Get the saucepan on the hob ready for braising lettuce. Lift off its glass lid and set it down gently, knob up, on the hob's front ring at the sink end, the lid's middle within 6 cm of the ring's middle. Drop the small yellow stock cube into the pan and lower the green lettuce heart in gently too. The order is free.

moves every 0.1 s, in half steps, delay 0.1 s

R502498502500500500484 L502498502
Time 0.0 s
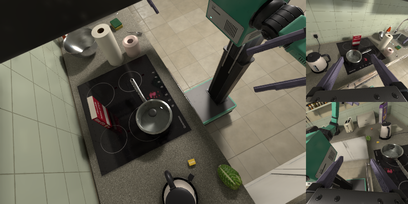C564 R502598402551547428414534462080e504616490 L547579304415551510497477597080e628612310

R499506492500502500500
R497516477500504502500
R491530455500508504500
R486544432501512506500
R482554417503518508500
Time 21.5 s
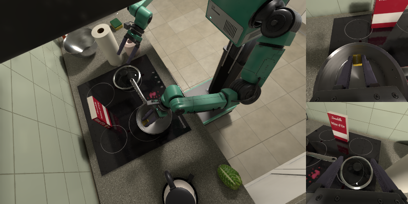C564 R437657390439557446434500575080e505622488 L464684306435570471460500592025e576648325

hold
hold
L504496500
L508480503
L512460503
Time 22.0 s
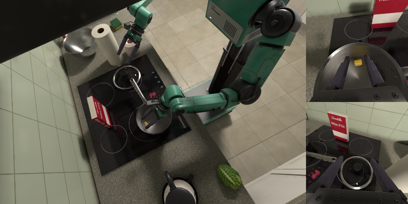C564 R437657390439557446434500575080e505622488 L464683305435570471460500592043e576648325

L528440501500498500500
L547430496500492500537
L574438487502480498500
L595454477502468498500e552488472
L607472466502458498500e558484471
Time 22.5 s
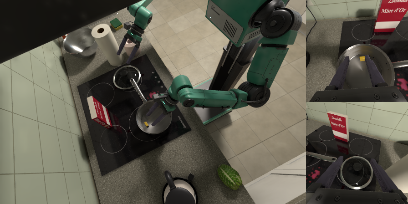C564 R437657390439557446434500575080e505622488 L476668304438571466451500587061e582646320

L610484457504452498500e556472466
L609492449504446498500e550464466
L608496442504442498500e542460469
L604500440502440498500e534454470
L602500440502440498500e526450471
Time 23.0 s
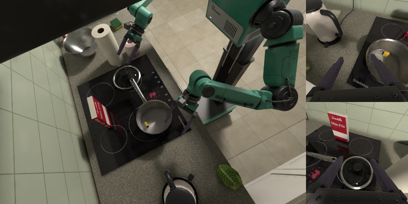C564 R437657390439557446434500575080e505622488 L504665292459572444417497556080e597638312

L598502437504438498500e519454476
L596502437504438497500e515454480
L594504437504440497500e512460485
L594506435502440498500e511468489
L593508431502440498500e511474491
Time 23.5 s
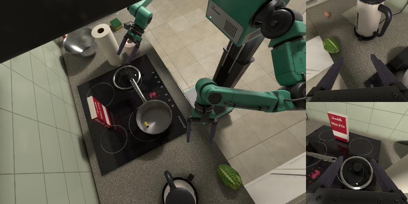C564 R437657390439557446434500575080e505622488 L531667274498575434400498500080e604624305

L589510426502442498500
L582514423504446498500
L574520420502450498500
L565528425502456498500e486500498
L554536434500466500500e484502498
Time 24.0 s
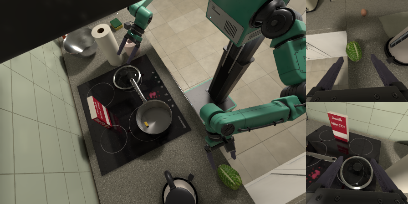C564 R437657390439557446434500575080e505622488 L552672253530577443412500453080e605622304

L535536456500476500500
L519534478500486500500
L507518495
hold
L502498502
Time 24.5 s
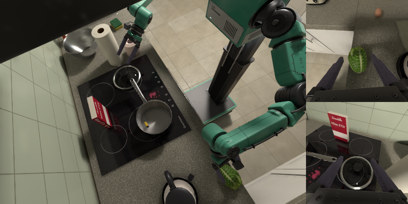C564 R437657390439557446434500575080e505622488 L557679246537577448418500442080e602624305

hold
L502500500
L504514497500498500500
L507534491
L512554485500496500500
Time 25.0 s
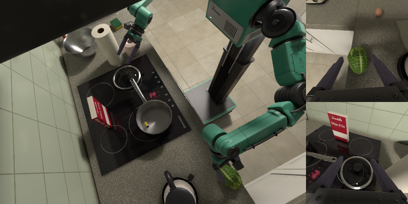C564 R437657390439557446434500575080e505622488 L557681246537577448419500442080e602624305

L514564484500496500500
L514554486e483510504
L511538489
L509526493
L509522495
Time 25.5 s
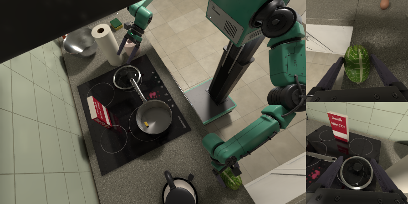C564 R437657390439557446434500575080e505622488 L560695241539577449420500440080e598627306

L506512499
hold
hold
L502496500500498500495
hold
